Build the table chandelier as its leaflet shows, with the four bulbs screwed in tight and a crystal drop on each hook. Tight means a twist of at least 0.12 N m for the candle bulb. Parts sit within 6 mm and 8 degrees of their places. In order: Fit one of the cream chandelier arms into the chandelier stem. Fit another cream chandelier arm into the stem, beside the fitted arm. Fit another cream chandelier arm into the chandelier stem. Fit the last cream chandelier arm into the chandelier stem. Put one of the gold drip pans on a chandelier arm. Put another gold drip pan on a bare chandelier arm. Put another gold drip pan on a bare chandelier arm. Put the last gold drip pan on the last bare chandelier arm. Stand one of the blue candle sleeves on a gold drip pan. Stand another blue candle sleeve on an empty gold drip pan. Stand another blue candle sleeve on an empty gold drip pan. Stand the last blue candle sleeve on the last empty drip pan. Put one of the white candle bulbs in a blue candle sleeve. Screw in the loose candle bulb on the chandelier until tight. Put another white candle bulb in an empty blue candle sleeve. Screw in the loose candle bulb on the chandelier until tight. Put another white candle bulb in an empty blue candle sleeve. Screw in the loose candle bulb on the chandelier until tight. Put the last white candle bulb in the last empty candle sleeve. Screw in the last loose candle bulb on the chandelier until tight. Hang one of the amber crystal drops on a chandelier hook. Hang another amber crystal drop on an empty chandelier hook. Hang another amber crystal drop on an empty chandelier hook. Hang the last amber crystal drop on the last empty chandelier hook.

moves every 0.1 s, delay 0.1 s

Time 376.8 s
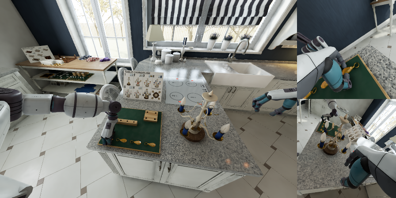C539 R663605348500600500419500559046t521525653i530591654m506592654e658559229 L426671347500600499517500599013t524466633i526420635m509445592e355562321 E513540

hold
Lt500497499i500504499m500500496
Lm500500496
Lt500499500i500502500m500500496
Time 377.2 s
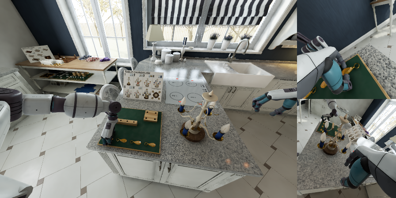C539 R663605348500600500419500559046t521525653i530591654m506592654e659559229 L426671347500600500517500599011t524465632i526422634m509446588e355562321 E513540

L500496500m500500497
L500492500m500499498
L500485500m500499500e497491499
L500482499
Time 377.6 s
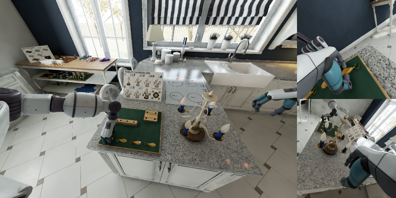C539 R663605348500600500419500559046t521525653i530591654m506592654e659559229 L426669347500600500517500599011t524465633i526422635m509445584e355561321 E513540

L501486500
hold
L500500500
hold
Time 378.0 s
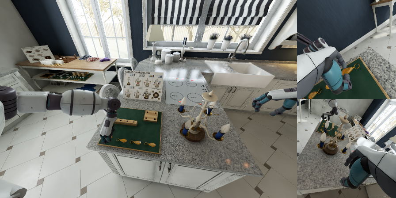C539 R663605348500600500419500559046t521525653i530591654m506592654e659559229 L426665346500600500517500599011t524465633i526422635m509445585e354559320 E513540

hold
L507494496500497501500
L516488491500493502500
L527482486501488503500
